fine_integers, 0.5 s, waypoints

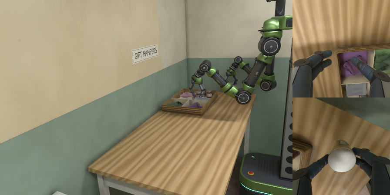R 398 -315 896, 0 0 -100, -91 -42 0, 45, tips 0 -31 144, 12 32 146, -12 31 146. L 546 297 968, 0 1 -100, 98 -21 0, 43, tips 0 31 145, 12 -29 147, -12 -29 147. Base. Camera 50 1968 1500, 47 -83 -29, -88 -47 -8
39771,-31524,89600,26505,-16862,22,4543,0,-3133,14428,1151,3167,14642,-1152,3073,14606,54618,29667,96754,-24355,-19746,-28,4284,0,3063,14540,1151,-2940,14702,-1152,-2922,14688,0,0,0

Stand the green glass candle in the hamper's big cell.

51900,-18893,94421,26829,-16341,-79,3040,0,-1133,13928,1152,1367,14142,-1152,1290,14188,54619,29670,96752,-24360,-19750,-17,4244,0,3069,14535,1151,-2929,14708,-1151,-2886,14687,-18,21,0
